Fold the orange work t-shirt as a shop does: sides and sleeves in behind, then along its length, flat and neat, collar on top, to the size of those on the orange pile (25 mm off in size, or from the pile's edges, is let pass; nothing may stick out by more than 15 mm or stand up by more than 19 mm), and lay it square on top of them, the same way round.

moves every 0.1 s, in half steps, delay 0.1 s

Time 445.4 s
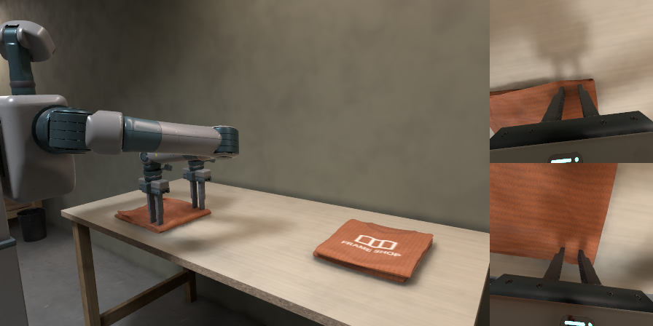C511 R413622576500600500577500437033e482538531 L448622619500600500577500436033e367533635

hold
R499502498 L497502499
R499482498 L497482499
R499462498 L497464499
R497462499 L497462499
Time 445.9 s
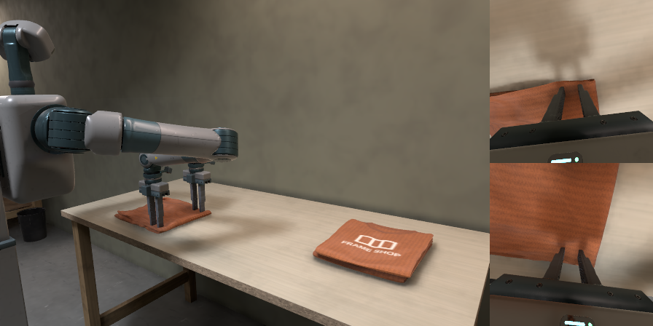C511 R413622576500600500577500437033e482537530 L448622619500600500577500436033e367532635

R497474499 Le503482501
Re501490502
L497496499
hold
hold
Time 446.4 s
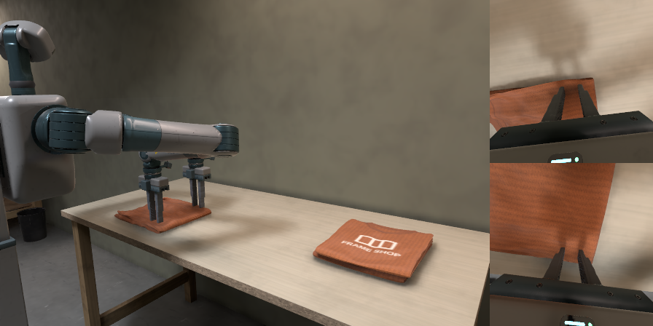C511 R413618576500600500577500437033e482535531 L448618618500600500577500436033e367529636

hold
hold
R496498501 L496498501
R495498503
hold
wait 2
